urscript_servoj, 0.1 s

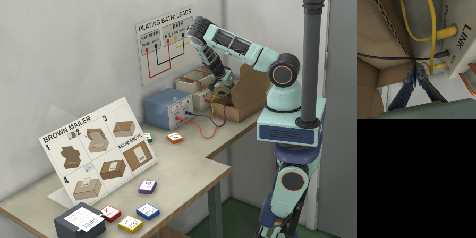R joints -2 64 -51 105 14 20 74, 352 -449 61, -23 -60 -77, 93 -37 1, 2. Torso joints 438. Base. Camera -263 1684 993, 37 -82 -43, -93 -37 -8
servoj([-0.0330, 1.1210, -0.8828, 1.8331, 0.2367, 0.3426, 1.2977])
rq_move(252)
set_torso([0.438])
set_base([0.000, 0.000, 0.0000])

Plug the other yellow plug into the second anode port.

servoj([-0.0339, 1.1217, -0.8839, 1.8317, 0.2384, 0.3456, 1.3010])
rq_move(255)
set_base([0.000, 0.000, 0.0005])
